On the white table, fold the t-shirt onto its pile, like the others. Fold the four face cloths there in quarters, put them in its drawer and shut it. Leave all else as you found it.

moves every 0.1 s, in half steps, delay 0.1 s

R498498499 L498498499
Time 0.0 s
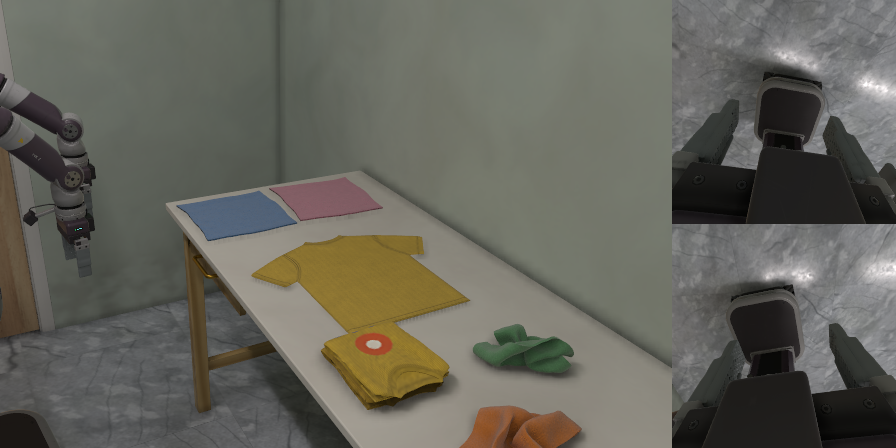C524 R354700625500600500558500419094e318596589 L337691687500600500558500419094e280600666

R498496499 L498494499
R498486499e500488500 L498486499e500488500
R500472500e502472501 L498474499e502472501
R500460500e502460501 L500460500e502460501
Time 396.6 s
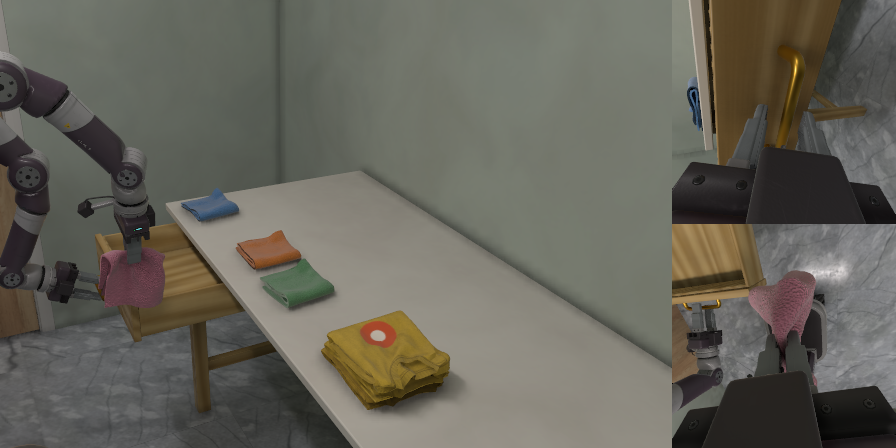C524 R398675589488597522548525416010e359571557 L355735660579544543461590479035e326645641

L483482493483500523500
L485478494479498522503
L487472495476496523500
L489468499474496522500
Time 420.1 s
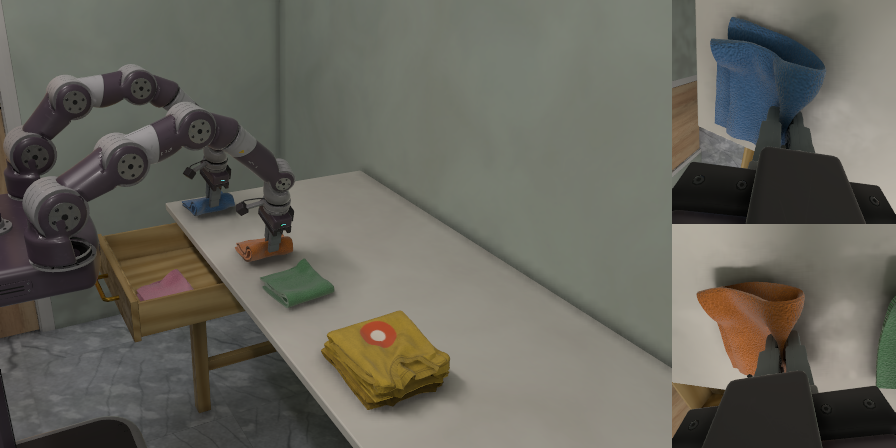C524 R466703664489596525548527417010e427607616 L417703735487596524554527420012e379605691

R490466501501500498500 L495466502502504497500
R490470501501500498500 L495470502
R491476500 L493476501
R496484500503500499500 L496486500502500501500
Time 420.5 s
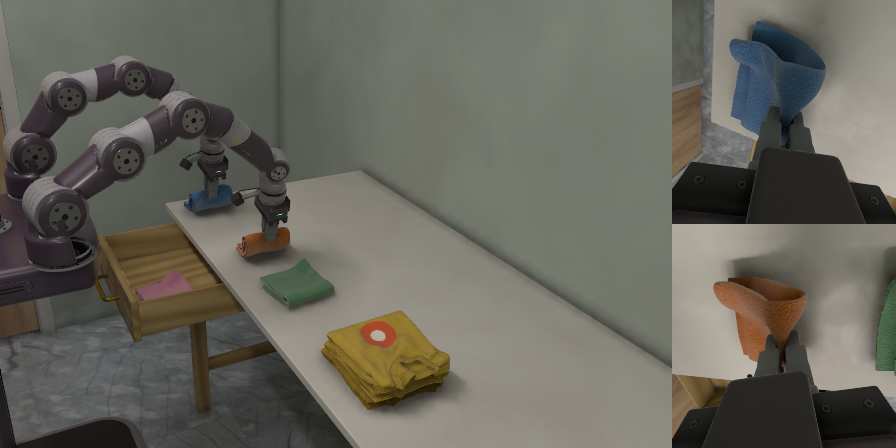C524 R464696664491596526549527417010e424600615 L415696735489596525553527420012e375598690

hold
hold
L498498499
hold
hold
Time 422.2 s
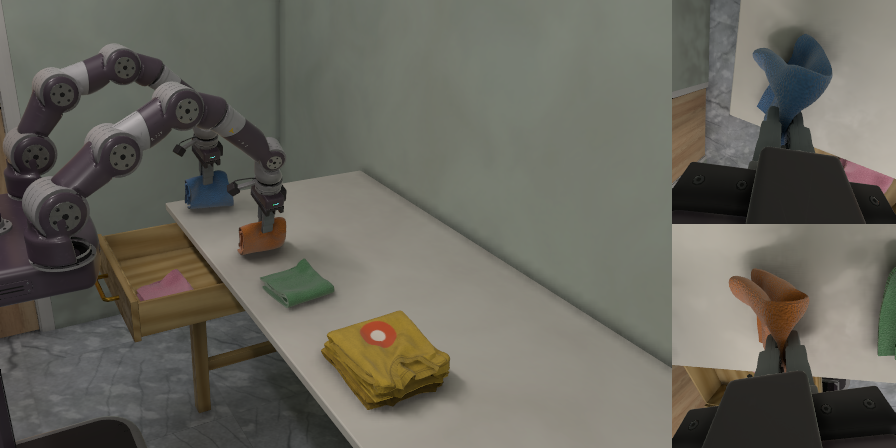C524 R461689665491596526549527417010e421595614 L411684737492596527552527419012e368589687

R486468497 L463464480501502503500
R483470493 L456470471500502504500
R482470492501500498500 L454476468500502504500
R478472490 L452482467499500506500
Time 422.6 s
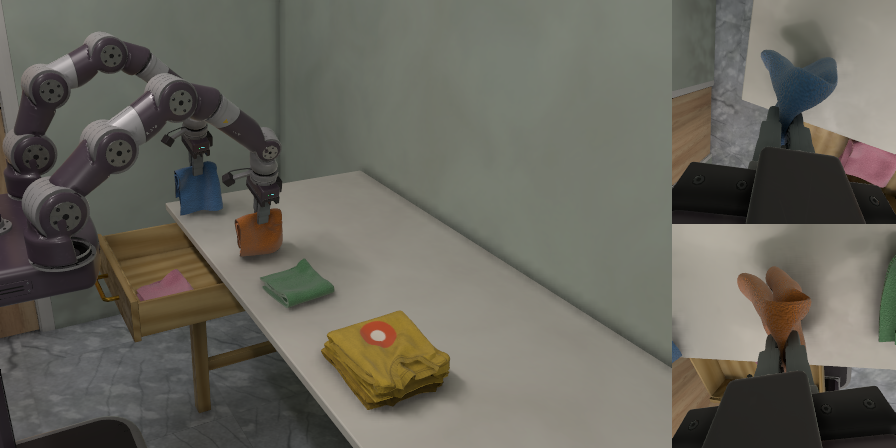C524 R459684665491596527549528417010e419591613 L405678733492596528550528418012e363583684

R478474490 L450488466499500506500
R479478488 L453496465499500506500
R477482487 L457500467499500506500
R476486486 L461502471499500506500
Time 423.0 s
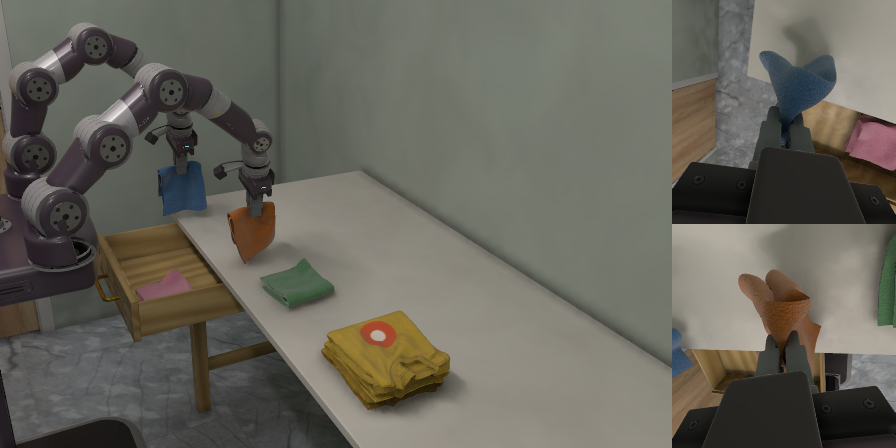C524 R454678662492596527549527417010e414584610 L394676726488595528549530418012e356577678

R476488489 L463504472
R478490490 L465506476498502503500
R481492489 L470504479498500503500
L482502488
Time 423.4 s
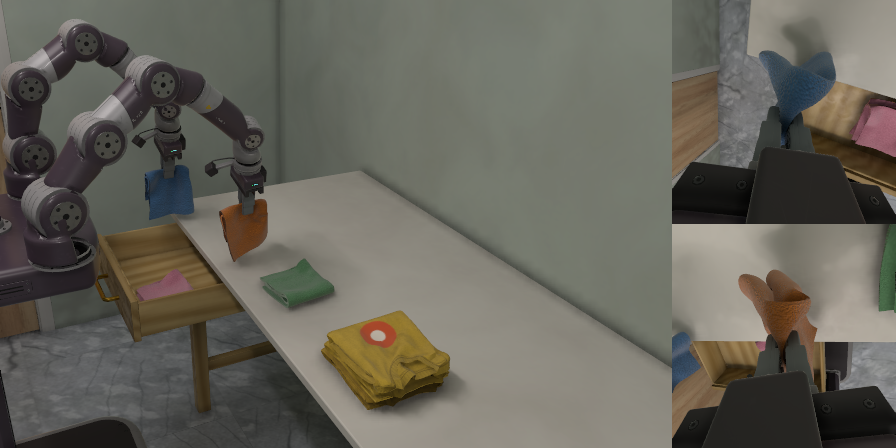C524 R450676661492596527549527417010e411581609 L387677721486595527548531418012e353575676

hold
hold
hold
R498496499503500499500
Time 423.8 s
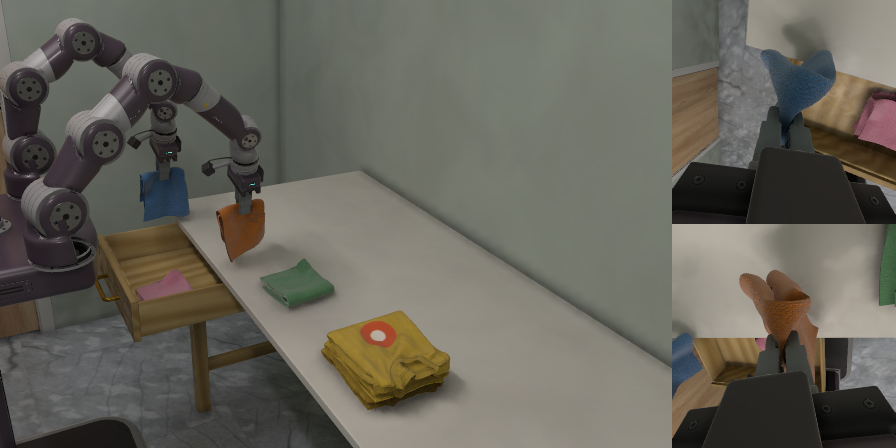C524 R449676660492596527549527417010e410580608 L385677720485595527548531418012e352575675

hold
hold
R499498497500500500500 L499498497
hold
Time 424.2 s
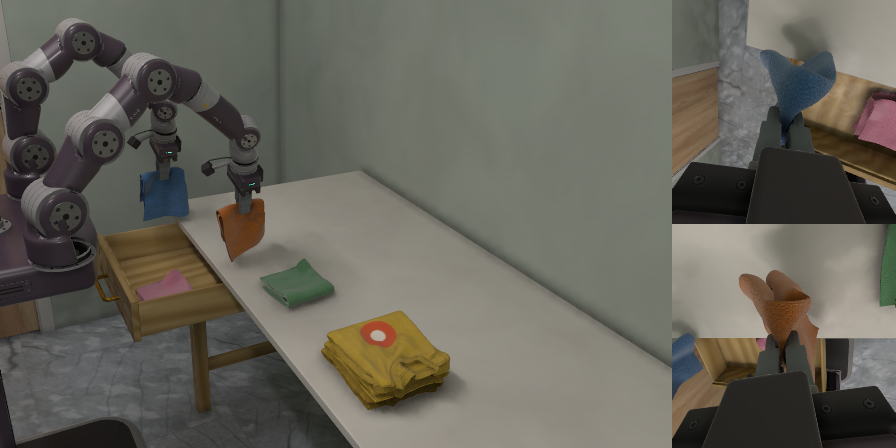C524 R449676660492596527549528417010e410580608 L385677720485595527548531418012e352575675

hold
hold
hold
hold
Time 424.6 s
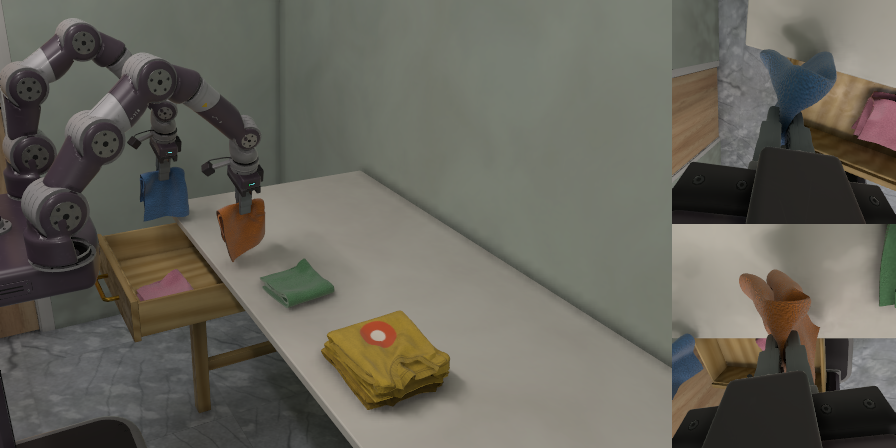C524 R449676660492596527549528417010e410580608 L385677719485595527548531418012e352575675

hold
hold
hold
L487500490503502502500
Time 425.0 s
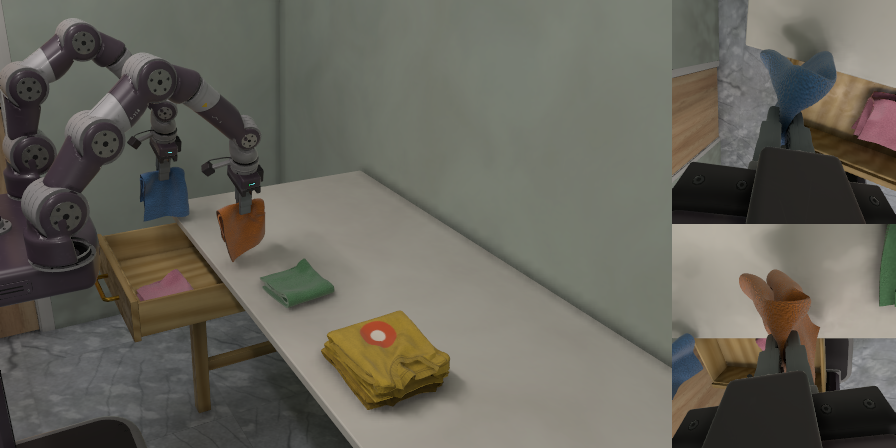C524 R449676660492596527549528417010e410580608 L385677719485595527548531418012e352575675

L476502482505502503500
R497498498 L470504476507500504500
L468506475506500506500
L469512474506500506500
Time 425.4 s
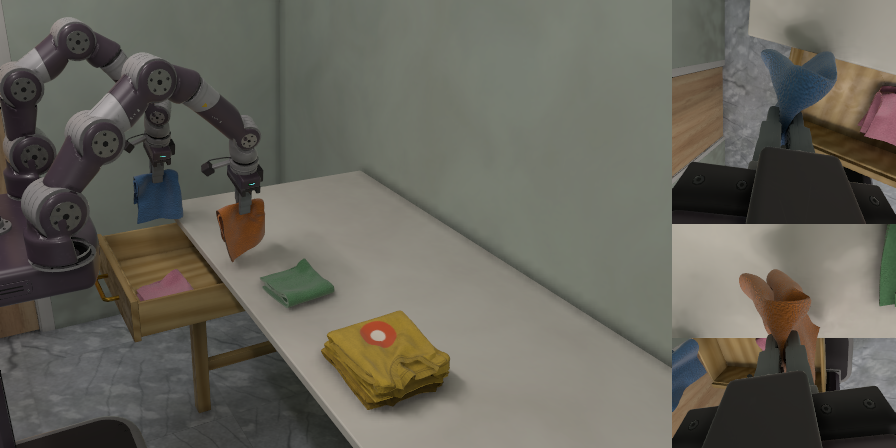C524 R448676660492596527549528417010e410580608 L380678716483594531547535419012e350574673

L469518474507500504500
L472526473509500505500
L478532474510500506500
L483540477510500506500
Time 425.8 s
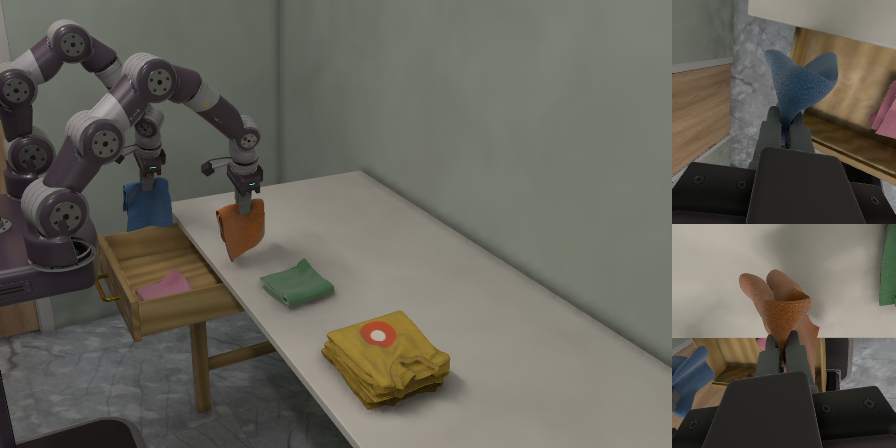C524 R448676660492596527549528417010e410580608 L374683711480591536545541421012e349575670

L487544482510500506500
L490548485510500506500
L491550491510500506500
L493548496509500505500
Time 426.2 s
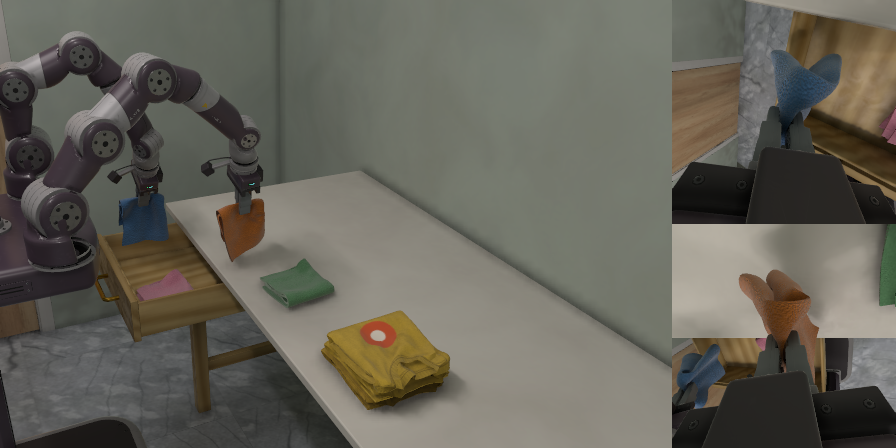C524 R448676660492596527549528417010e410580608 L372695707475586543543550425012e356584669

L495544502509502505500
L495540504509502505500
L495538504510500503500
L496532507508500502500
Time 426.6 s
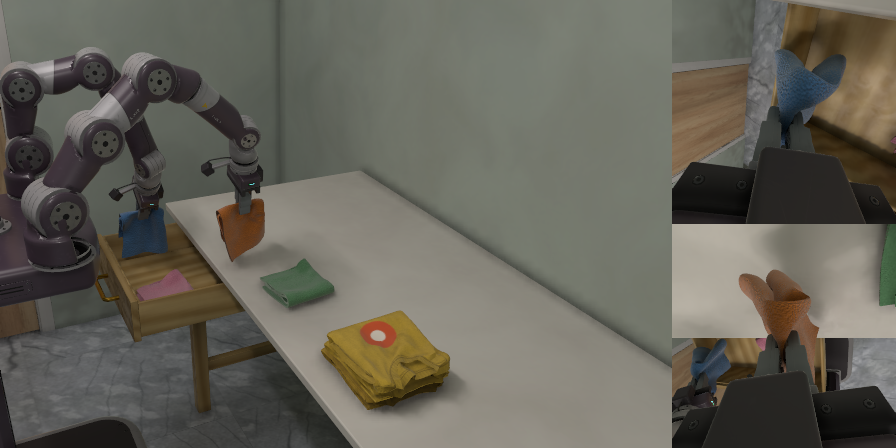C524 R448676660492596527549528417010e410580608 L371703708472583548541556428012e361591670

L496526507505500503500
L496514503503500502500
hold
L498498499
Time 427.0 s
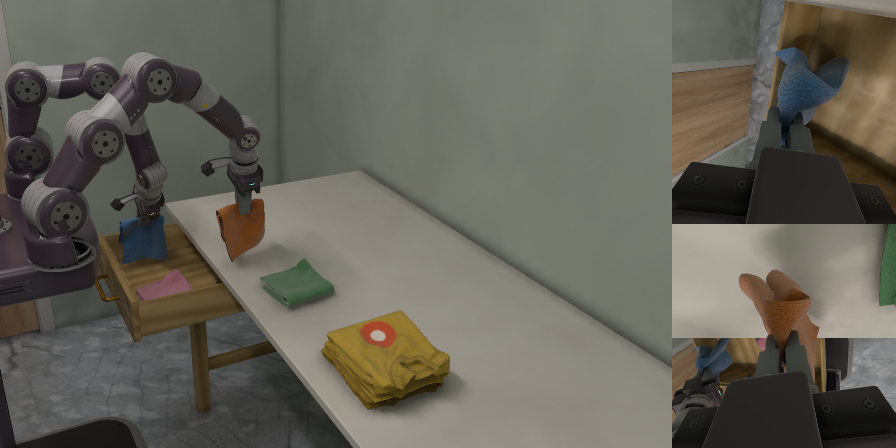C524 R448676660492596527549528417010e410580608 L371708709470581551541559430012e365597671

hold
hold
hold
hold
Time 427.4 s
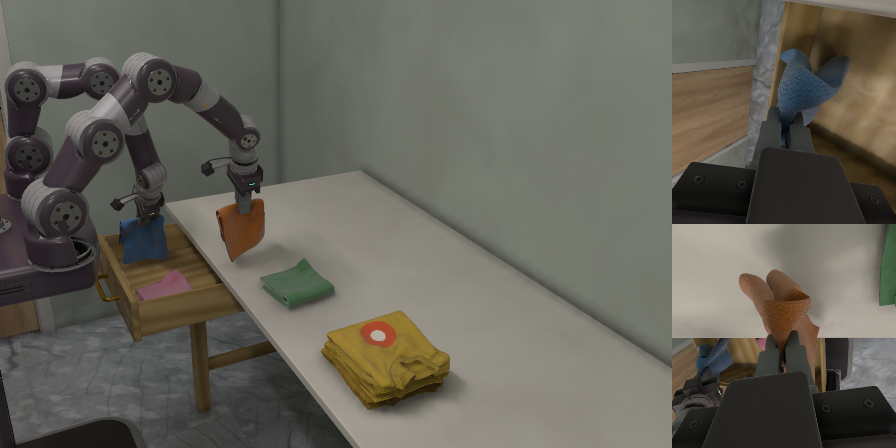C524 R448676660492596527549528417010e410580608 L371708709471581551541559430012e365597671

hold
hold
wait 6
L499506497
L500514496
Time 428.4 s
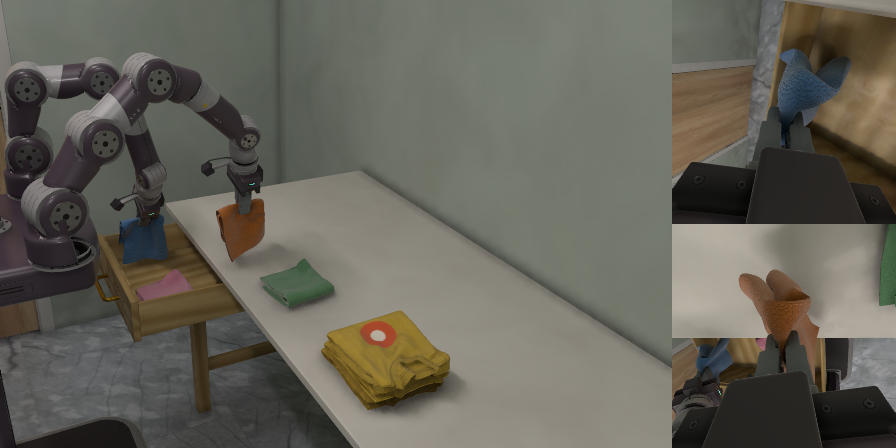C524 R448676660492596527549528417010e410580608 L371708709471581551541559430012e365597671

L503518490
L507516488
L510516483
L512514479
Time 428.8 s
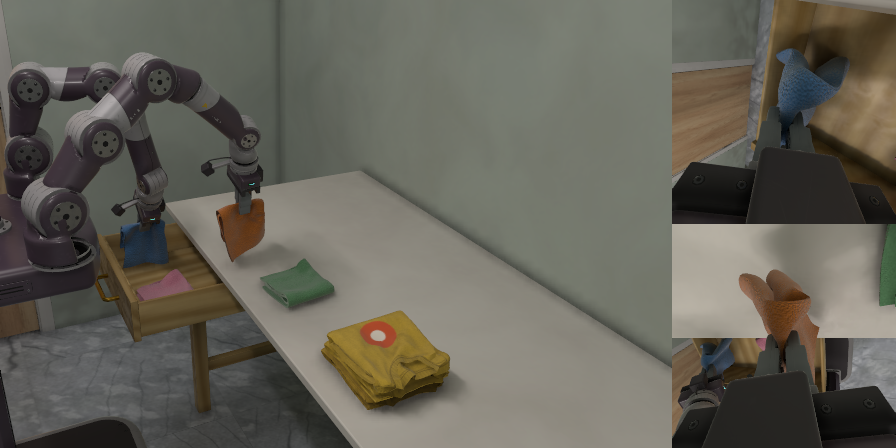C524 R448676660492596527549528417010e410580608 L372712707470581551540559430012e368601670

L511514476
L510514478
L509514480
L508514482
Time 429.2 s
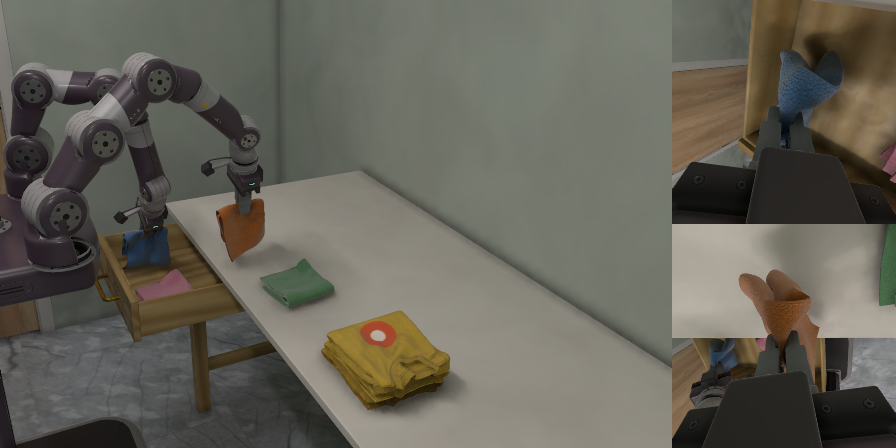C524 R448676660492596527549528417010e410580608 L374715703470581551540559430012e370603667

L506514485
L507512488
L502508492
hold
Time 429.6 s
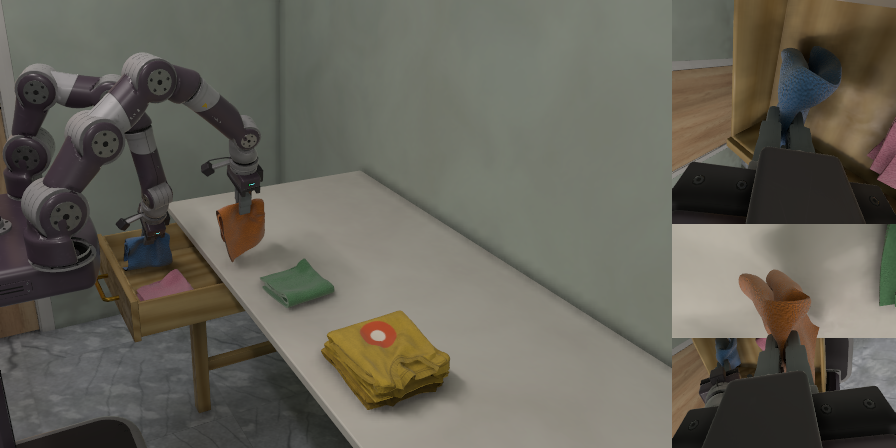C524 R448676660492596527549528417010e410580608 L376719700470581551540559430012e373606665

hold
hold
hold
L500498500
L501500498
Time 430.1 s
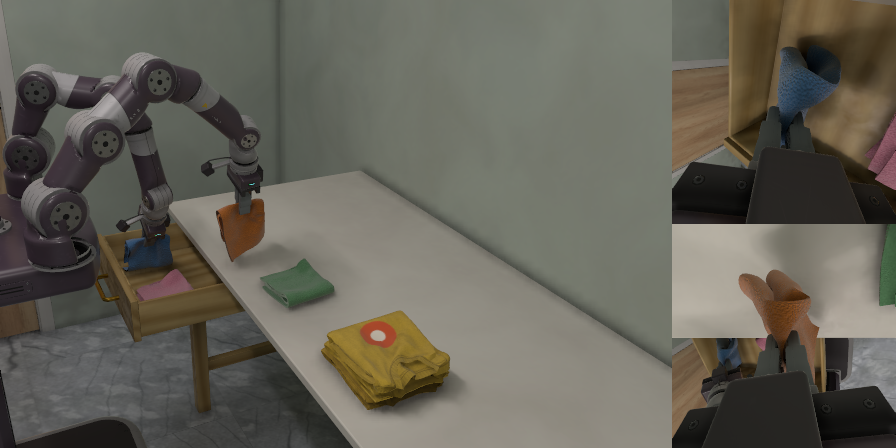C524 R448676660492596527549528417010e410580608 L376719700471581551541559430012e373606665

L501504494
L504512489498500499500
L507518483497500498500
L508520482495500497500
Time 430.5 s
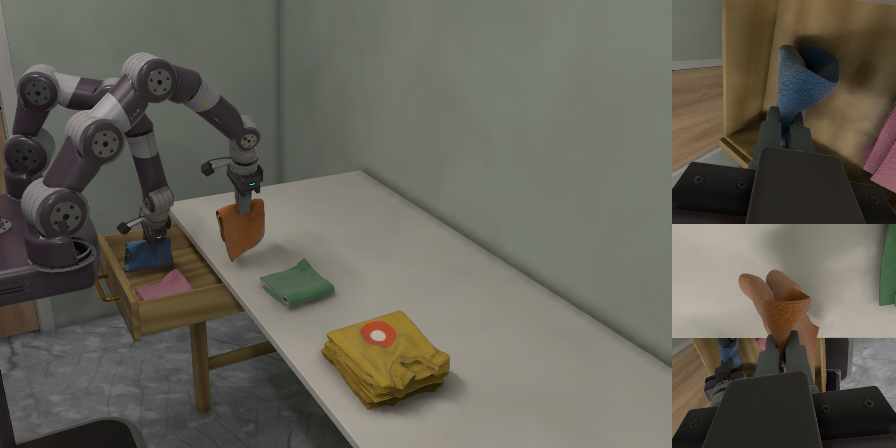C524 R448676660492596527549528417010e410580608 L377721698471582550541558429012e374608665

L511522481496500495500
L510524483494500494500
L509526480491502495500
L508526482490502494500
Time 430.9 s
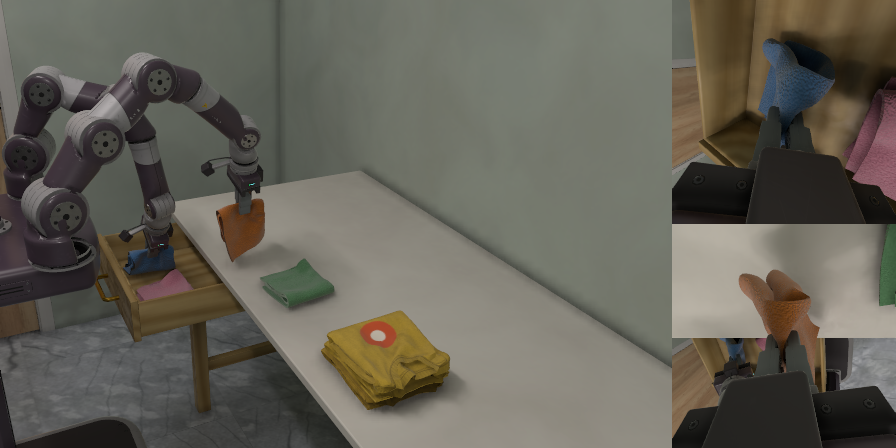C524 R448676660492596527549528417010e410580608 L379726695473584547542554427012e375611664

L508526482488500493500
L509526484488500493500
L508526486487500490500
L505524487483500489500
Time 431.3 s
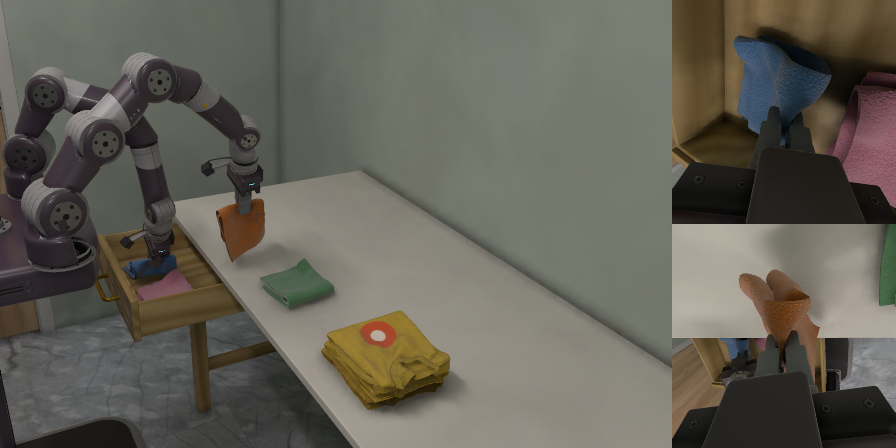C524 R448676660492596527549528417010e410580608 L382733691478589539544545422011e376614665

L504520489483500490500
L503516490486500492500
L501510494
hold
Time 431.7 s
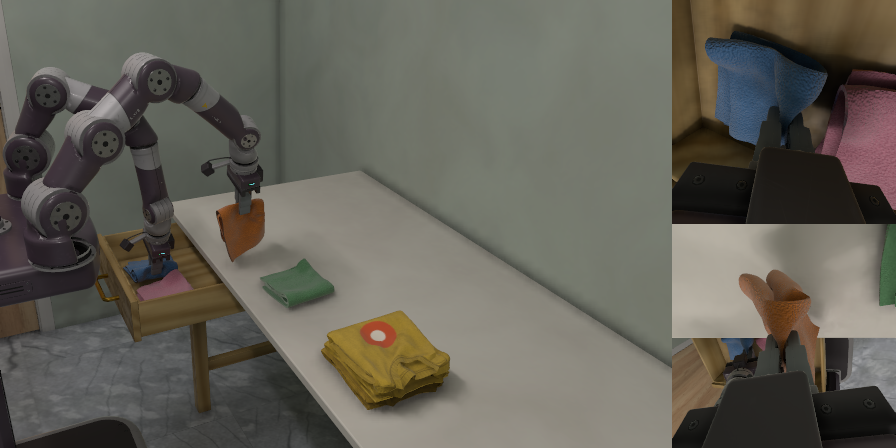C524 R448676660492596527549528417010e410580608 L382736689483594530547535419011e376615667

hold
L498498499498500499500
hold
L500498500500500500510
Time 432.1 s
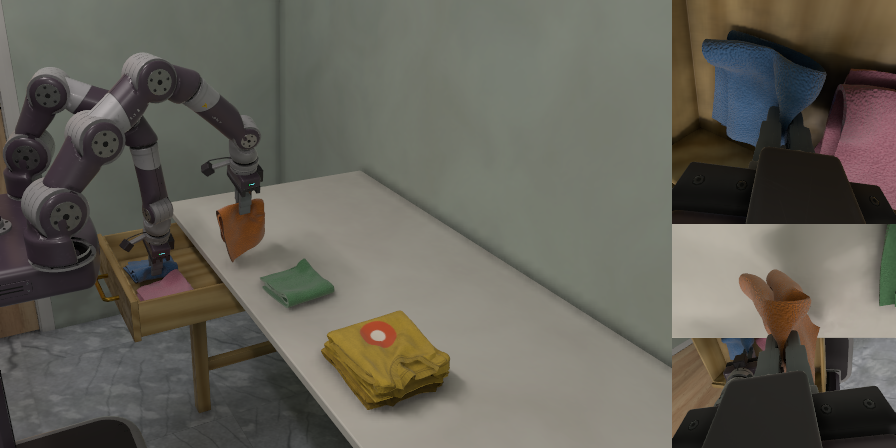C524 R448676660492596527549528417010e410580608 L383737689483594530547534418011e376615667

L499498497
L500496496
L500494496
L500494496500500500514
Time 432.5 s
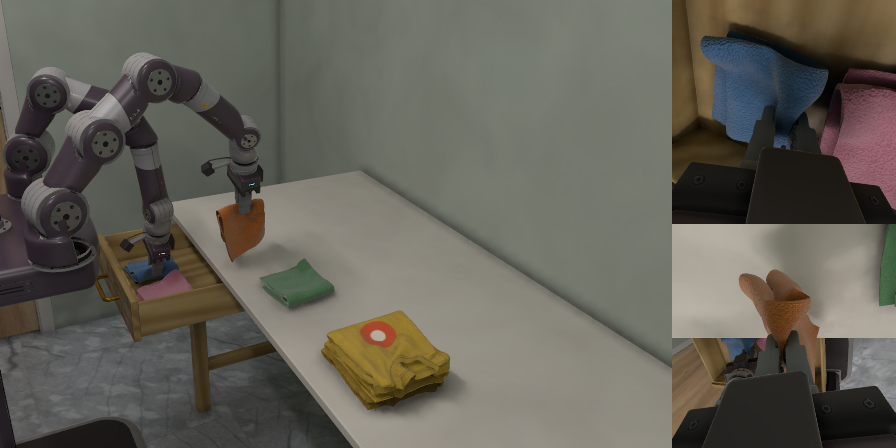C524 R448676660492596527549528417010e410580608 L383736688483594530547534419021e376615667

L500494496
L502492497500500500512
L502492497
L502494497
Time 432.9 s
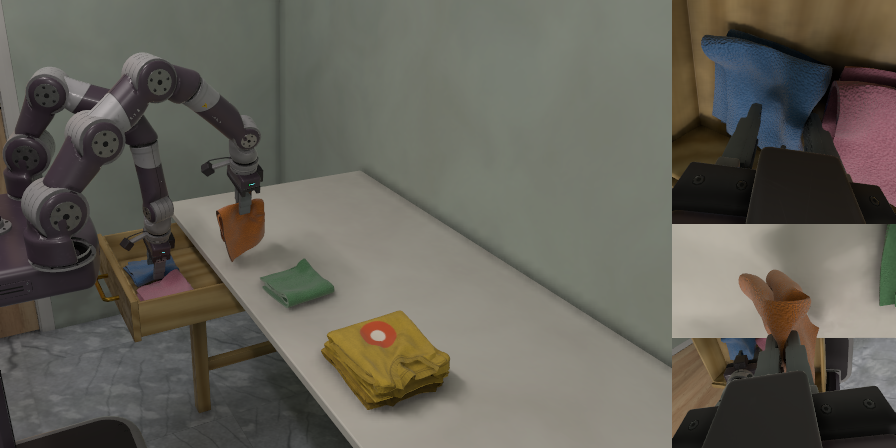C524 R448676660492596527549528417010e410580608 L383735688483594530547534418047e376614666

L501488494
L503478490498500499500
L504468489497500498500
L503464490495500497500
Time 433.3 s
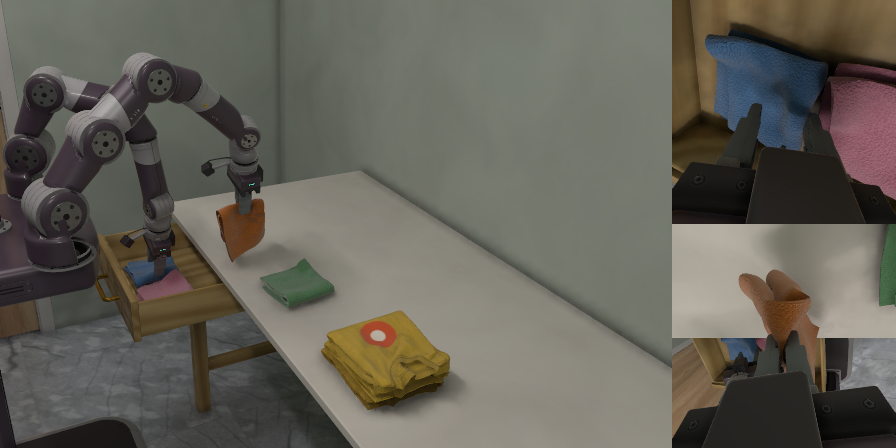C524 R448676660492596527549528417010e410580608 L384731686484594529547533418047e375610665

L504460493495500497500
L503458495495500497500
L500458496495500497500
L498460499
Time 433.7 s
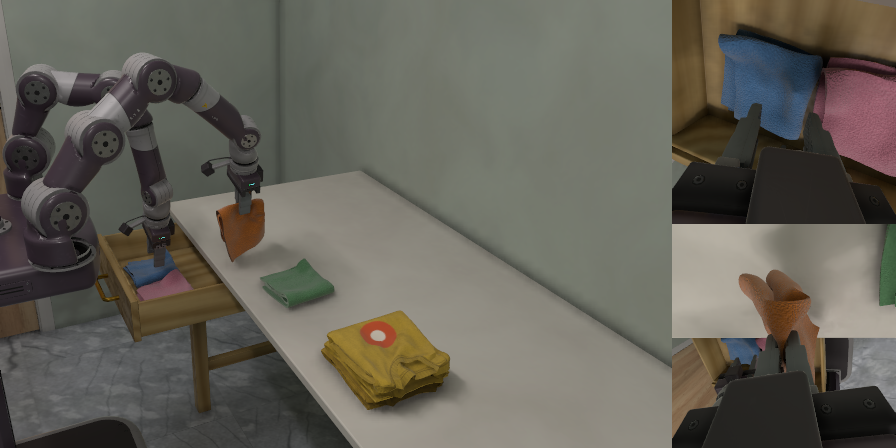C524 R448676660492596527549528417010e410580608 L385722685486596525548529417047e372601665

L497462501497500498500
L497466501497498498500
L497478501
hold
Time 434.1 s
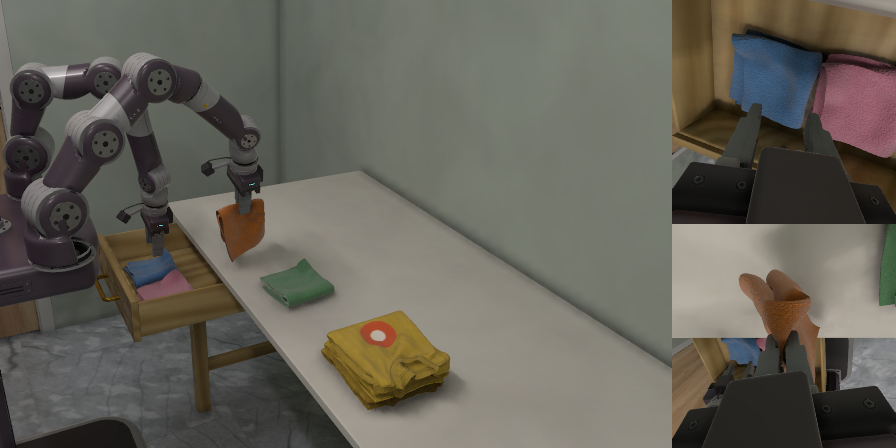C524 R448676660492596527549528417010e410580608 L385716685488597523548526417047e370595666

L498498499499500502500
hold
hold
R486498497 L494486506498504499500
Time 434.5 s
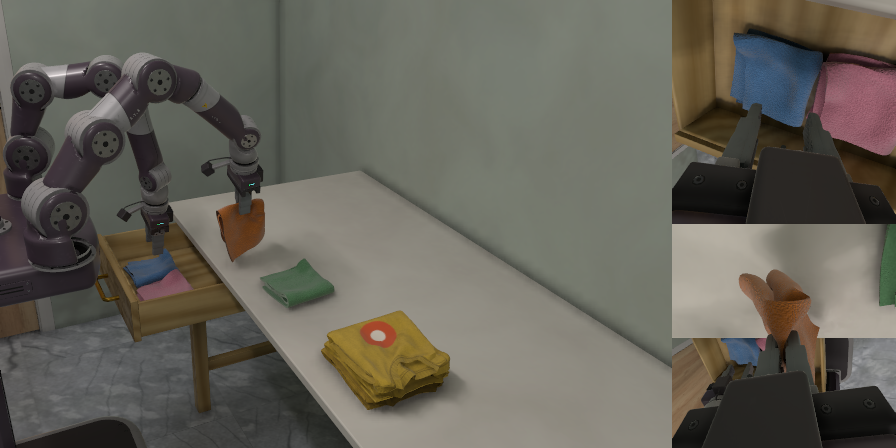C524 R448676660492596527549528417010e410580608 L385715685487597522548526416047e370594666

R472498496502500501500 L491474511495508497500
R462496495501500503500 L490466515494510499500
R458496493 L489464517494510499500
R458498493501498503500 L487464520494512499500
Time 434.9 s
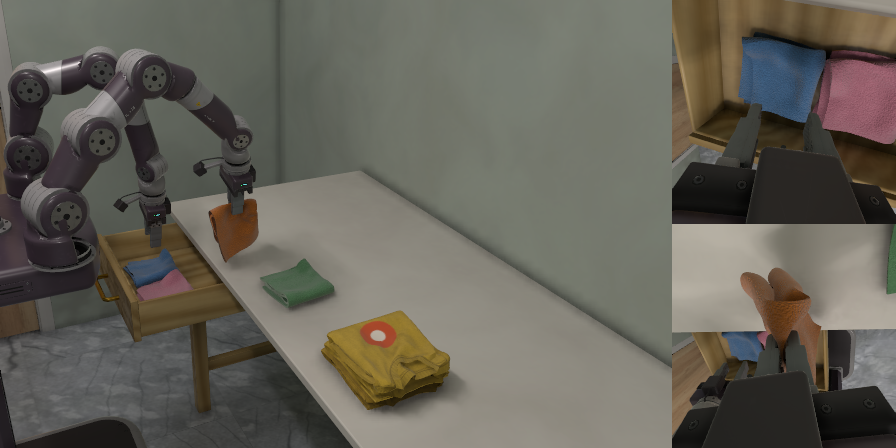C524 R442676659491596527548528417010e407577607 L383709688490598519543522412047e366588669

R457498495502498505500 L486464522492512498500
R453498494 L484464525491512500500
R448498494503500504500 L483464527491514500500
R447500496503500504500 L480466532494516499500
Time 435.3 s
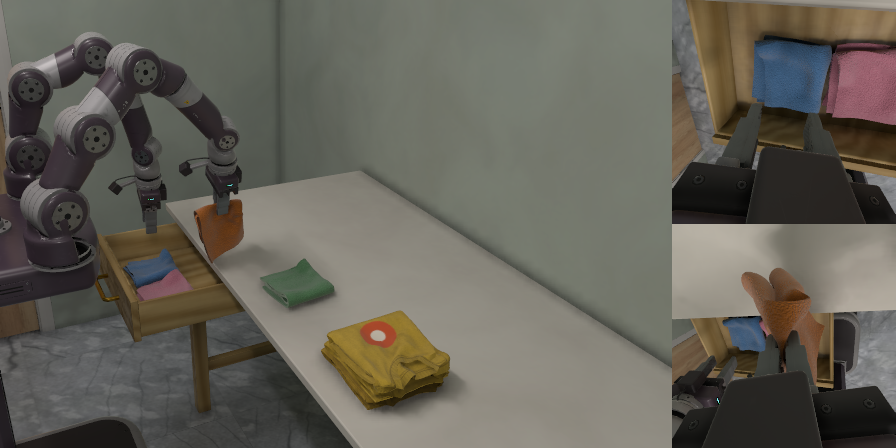C524 R432676658489595528548530418010e402574606 L380702694492599514534515407047e361580674

R447502496502498505500 L480468537494518499497
R445504497503498506500 L479472541494520499497
R443506500 L478476543494522499500
R442508502504500505500 L477480546494522499500
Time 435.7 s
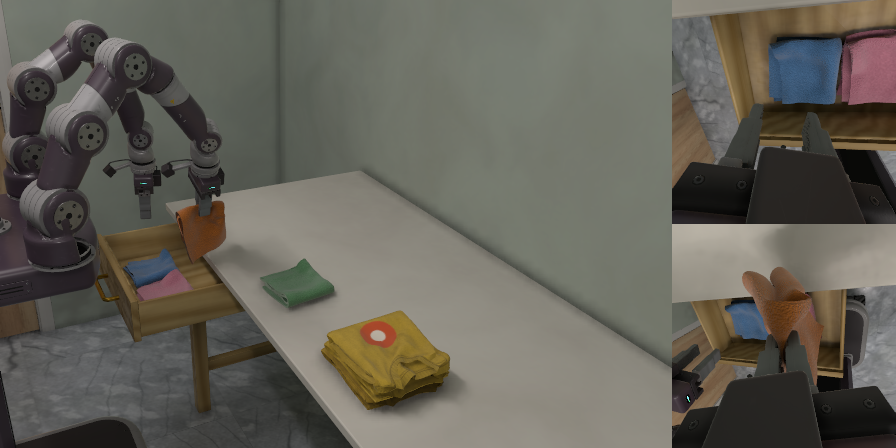C524 R422677658486595530548533418010e399572605 L376696701495599510523511403044e356576678

R441510504503500506500 L476480551494520499500
R443512507503498506500 L474484552494520499500
R446518511504498505500 L475488553494522499500
R449520513506500506500 L474490554494522499500
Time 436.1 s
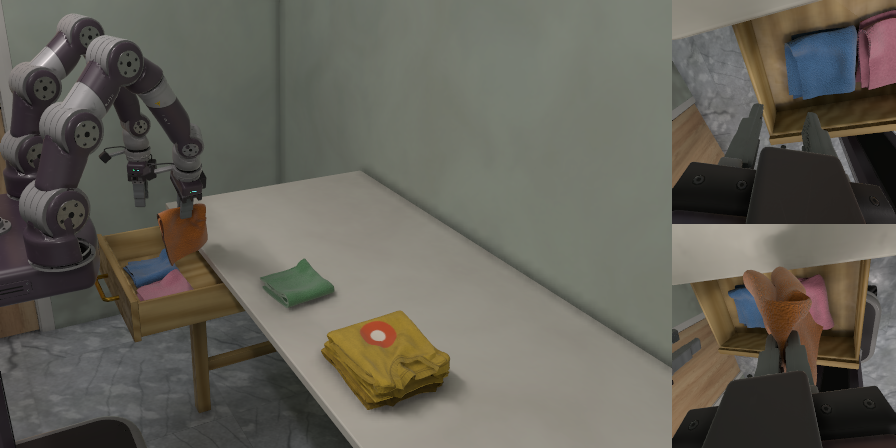C524 R410680659483594531547535419010e394572606 L371693712498600505508505400044e351574685

R450522516506500506500 L474492554494522499500
R454524520509500505500 L475492553496520500500
R458528522509500505500 L475494553500520500500
R463530521509500505500 L476496551502518501500
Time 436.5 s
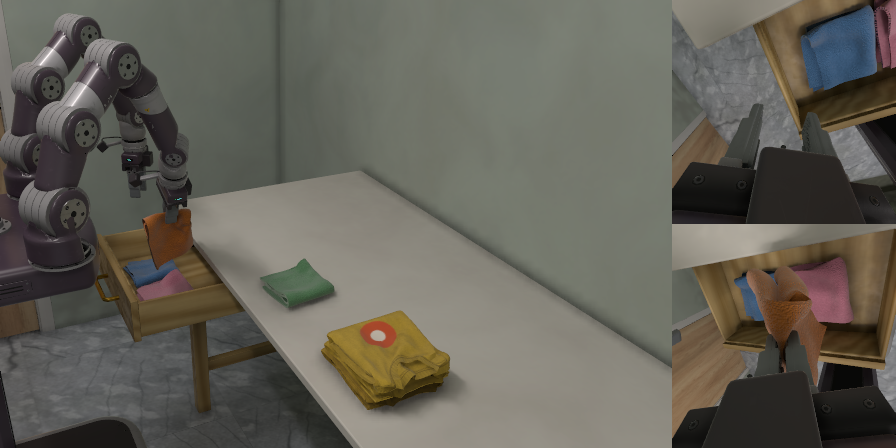C524 R400686663480592535546540420010e392574610 L366691724500600500492500400044e347575692

R468532521509500505500e501524530 L478496547500518500500e492506514
R473532524509500505500e503528531 L481496547500518500500e489512524
R476534523509500505500e502532529 L480498544500518500500e488512525
R479534521509500505500e503534524 L481498542502516501500e489512524
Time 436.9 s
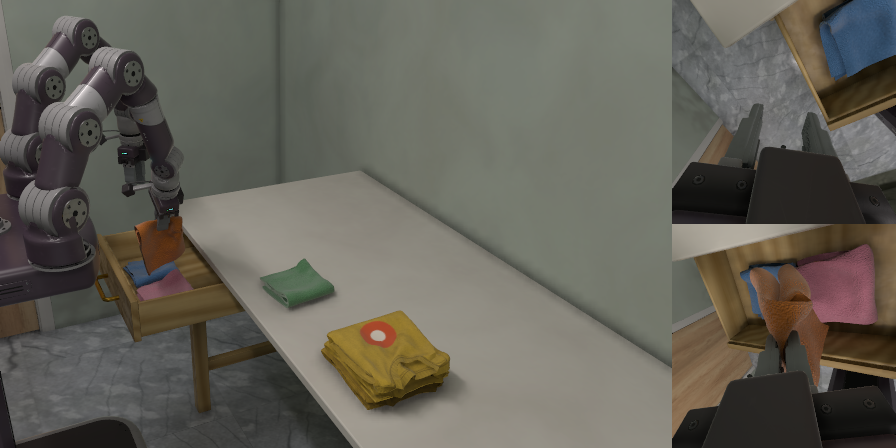C524 R394693668478589539544545422010e392579616 L361691735500600500479500402044e344577697

R485532519509500505500e505534524 L482496540502514501500e490512522
R488532518509500505500 L482496536500514500500e492510523
R490532517509500505500 L483498534500514500500
R492530514508500502500 L485500531500512500500
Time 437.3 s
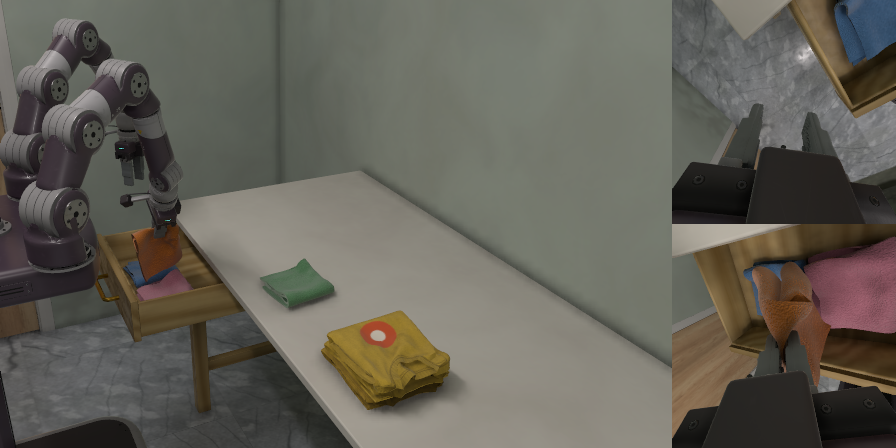C524 R390702673474586543543550425010e393588623 L357691744500600500467500406044e341580703

R496524511506500501500 L487498527502510501500
R496514507 L491498516502506501500
R497504501503500502500
hold
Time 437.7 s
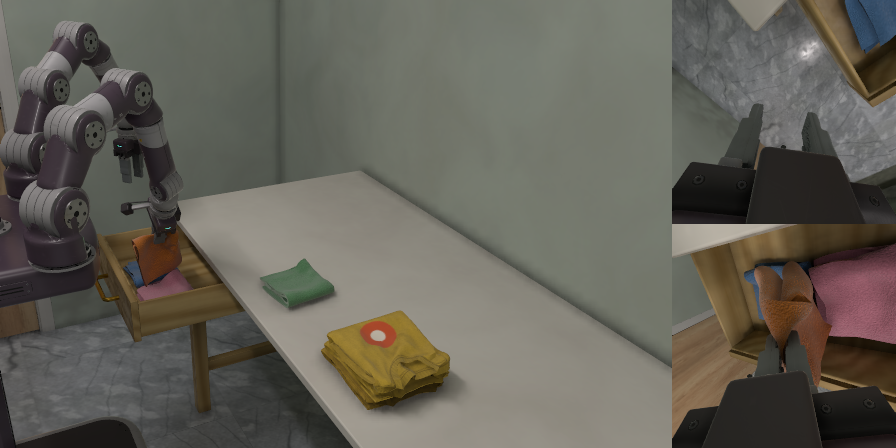C524 R389705675474585545543553426010e393592625 L355691748500600500462500407044e340581705

R501496498
hold
hold
hold
L502498497
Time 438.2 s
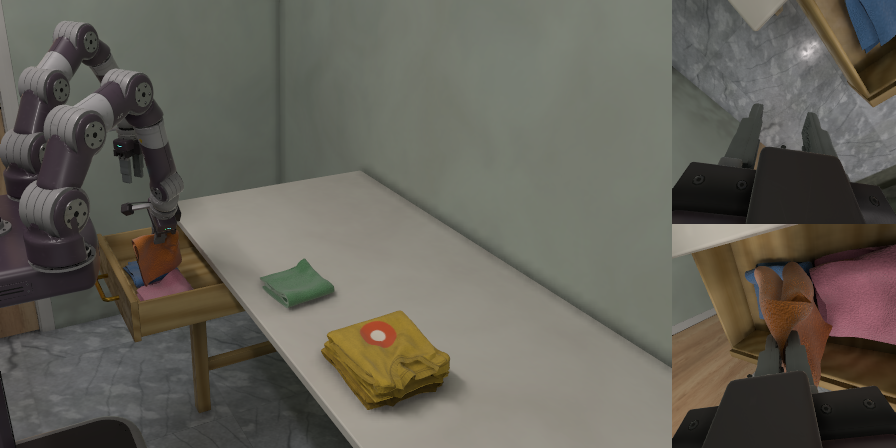C524 R389705675473585546542553427010e393592625 L356691748500600500463500407044e340581705

hold
hold
hold
R503498490
R508500482
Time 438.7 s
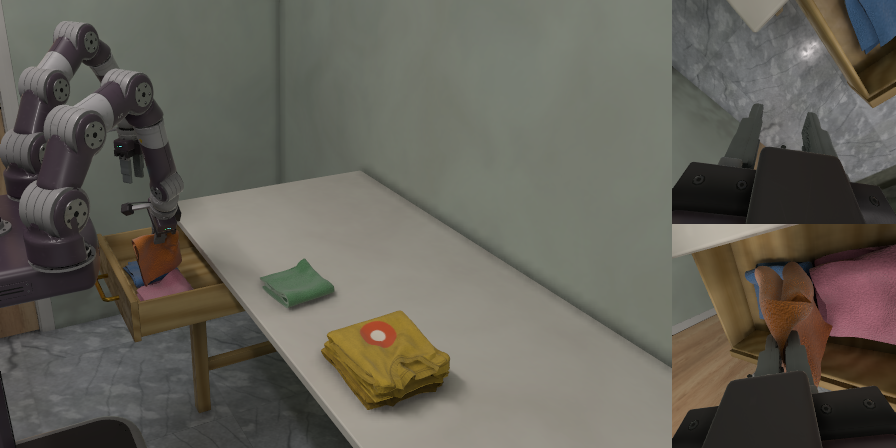C524 R389705675473585546543553427010e393592625 L356691748500600500463500407044e341581705

R513502477
R514504476
R515506474
R515510474
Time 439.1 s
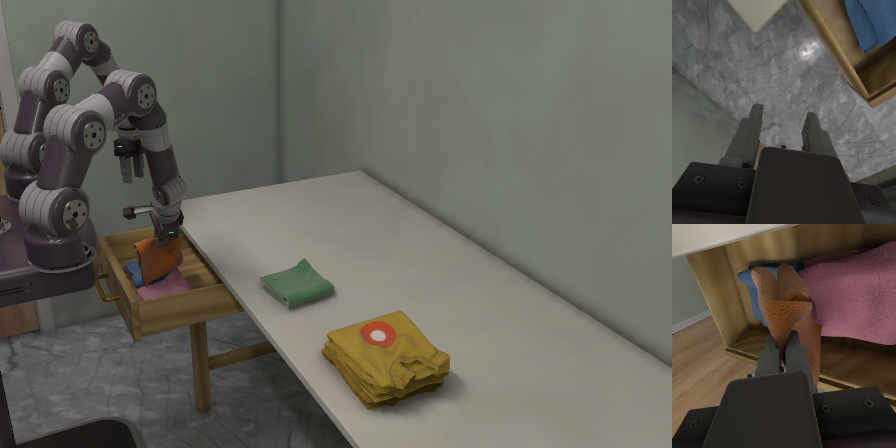C524 R392706670473585546542553427010e396592622 L356691748500600500463500407044e341581705

R513514473
R511516476
R509520480
R508520486
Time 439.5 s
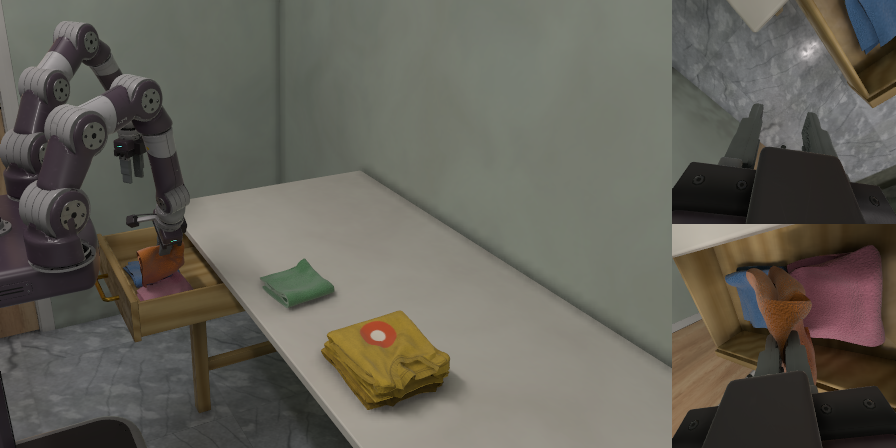C524 R395710666473585546542553427010e399594621 L356691748500600500463500407044e341581705

R505520487
R504518489
hold
hold
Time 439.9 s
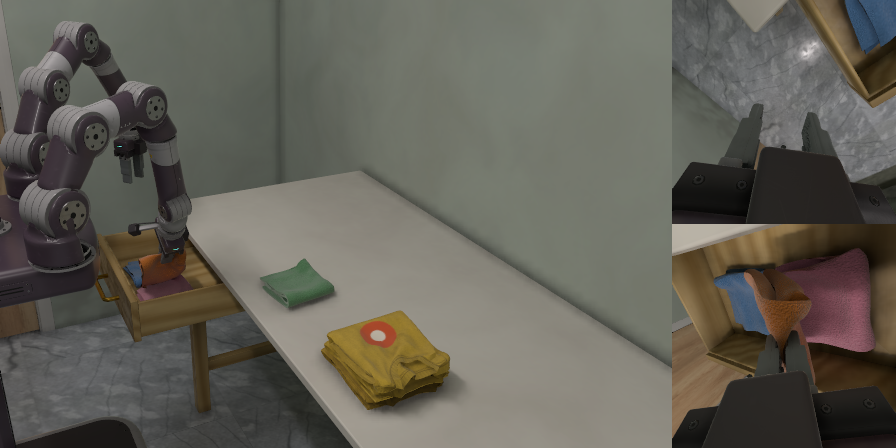C524 R396714663473585546542553427010e401598621 L356691748500600500463500407044e341581705

hold
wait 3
R499500497
R504506493498500499500
R507512488497500498500
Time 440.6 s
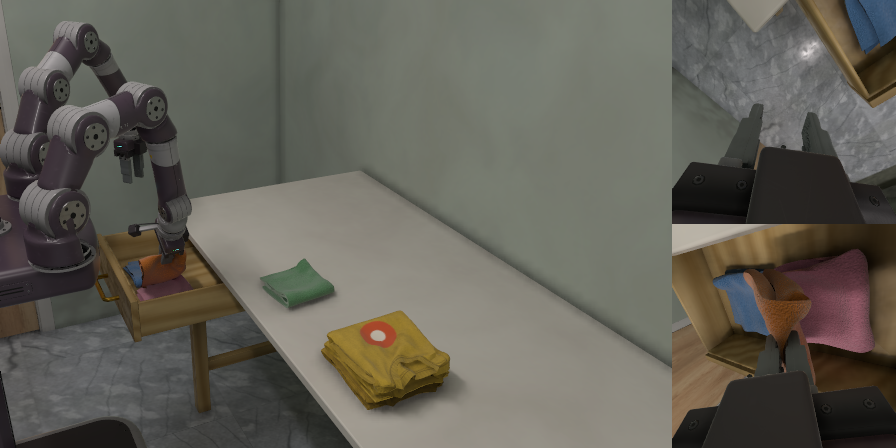C524 R396714663473585546542553427010e401598621 L356691748500600500463500407044e341581705

R507518483495500497500
R508520482495500497500
R509522480494502494500
R511524481492502493500
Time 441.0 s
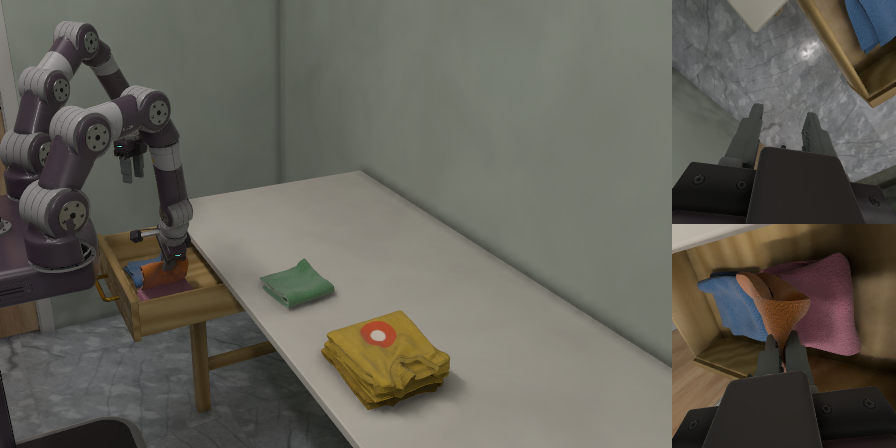C524 R398719660476588542544548424010e403601622 L356691748500600500463500407044e341581705

R511526481490500494500
R509528480488500493500
R509528480486500492500
R508526482487500490500
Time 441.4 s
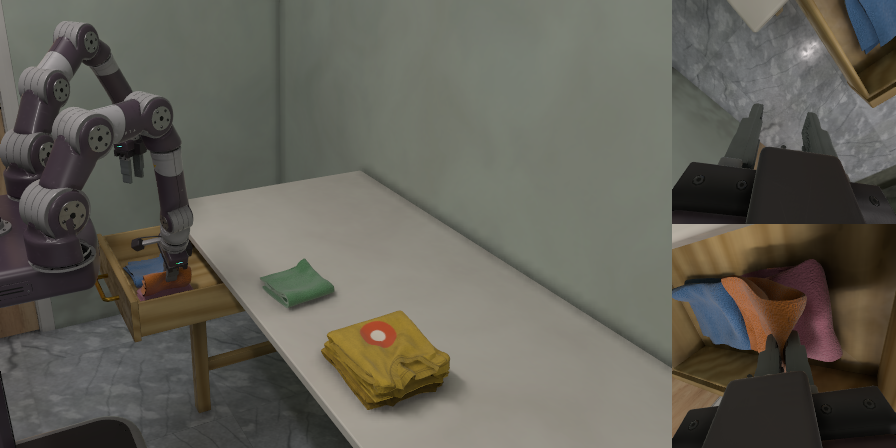C524 R400724656479591536545541421010e404604623 L356691748500600500463500407044e341581705

R507526483487500490500
R508524486487500490500
R508522486486500492500
R505518487488500493500
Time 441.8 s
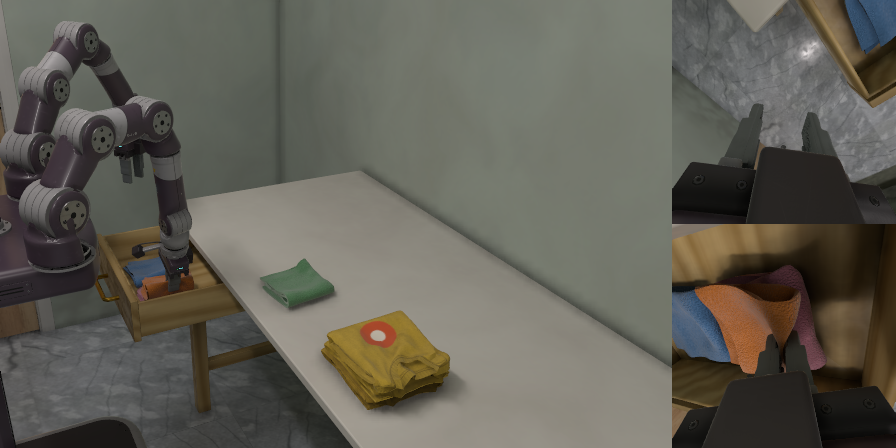C524 R402730654485595527547531418010e403607625 L356691748500600500463500407044e341581705

R502510492
hold
hold
R499498497498500499500
hold
